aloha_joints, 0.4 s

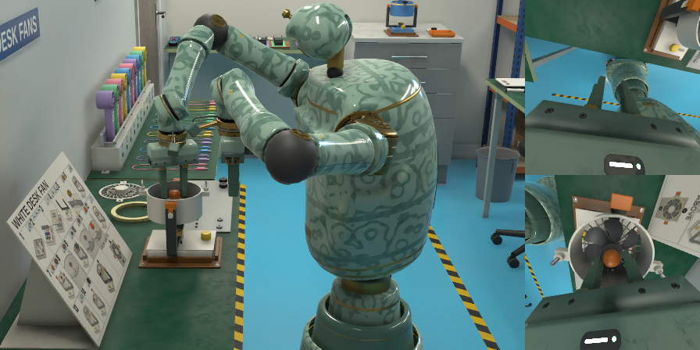R joints 136 9 -128 98 143 -69 166, 481 -38 155, 1 0 -100, 98 20 0, 36. L joints 117 50 -82 131 153 -121 114, 367 184 242, -1 -1 -100, -18 -98 1, 26. Torso joints 246. Base. Camera 577 1683 807, -17 -93 -33, -98 17 1
[2.039, 0.877, -1.426, 2.289, 2.662, -2.117, 1.996, 0.24, 2.376, 0.150, -2.231, 1.716, 2.500, -1.208, 2.895, 0.33, 0.246, 0.000, 0.000, 0.000]

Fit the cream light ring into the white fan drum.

[2.039, 0.878, -1.426, 2.290, 2.662, -2.117, 1.997, 0.24, 2.405, 0.161, -2.216, 1.712, 2.539, -1.246, 2.890, 0.33, 0.246, 0.000, 0.000, 0.000]
